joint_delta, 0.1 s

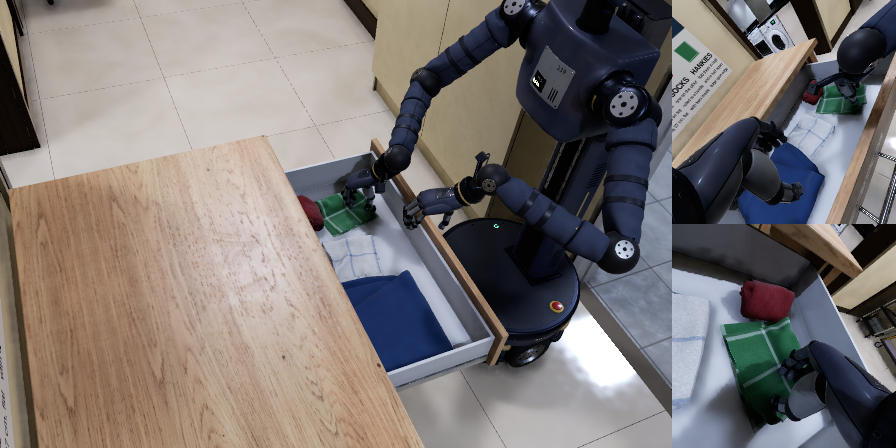R joints 40 18 -65 78 11 -87 95, 557 -122 666, -7 6 -100, 74 -66 -9, 29, tips 15 25 124, 21 69 125, 4 69 125, -12 70 122, -28 72 109. L joints 40 49 -48 118 46 -65 23, 513 151 864, 8 -4 -100, -84 53 -9, 65, tips 15 -7 124, 21 -86 125, 4 -86 125, -12 -86 122, -26 -83 111. Torso joints 651. Base. Camera 1206 1046 2046, -30 -60 -74, -92 38 6

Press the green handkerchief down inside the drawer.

R501500503498507502496519t500487500i500513500m500513500r500511500l501511500 Lt500500500i499499499m501500500r500500500l499496499 B500500500
